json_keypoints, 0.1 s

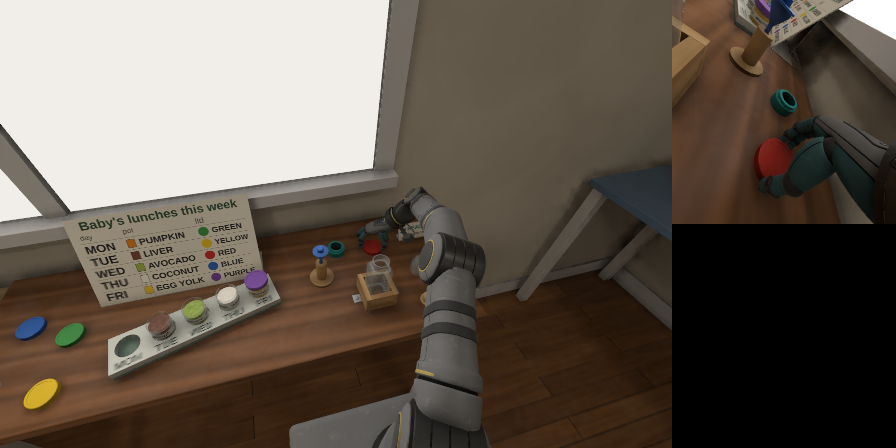R 603 -119 14, 0 0 -100, 50 87 0, 50, tips 13 9 105, 20 72 105, 5 71 105. Base. Camera 20 139 698, 71 -17 -69, -24 -97 0
{"arm": {"points": [603.1, -118.9, 134.3, 585.8, -149.7, 14.4, 620.6, -89.2, 14.2], "thumb": [12.9, 9.1, 104.7], "index": [20.3, 71.6, 105.4], "middle": [4.6, 71.4, 104.9]}, "base": [0.0, 0.0, 0.000]}

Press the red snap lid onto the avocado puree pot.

{"arm": {"points": [603.1, -118.8, 134.3, 589.5, -143.2, 14.4, 616.9, -95.7, 14.2], "thumb": [16.9, 52.7, 89.5], "index": [18.1, 46.8, 101.3], "middle": [5.0, 47.8, 98.7]}, "base": [0.2, -0.2, 0.000]}
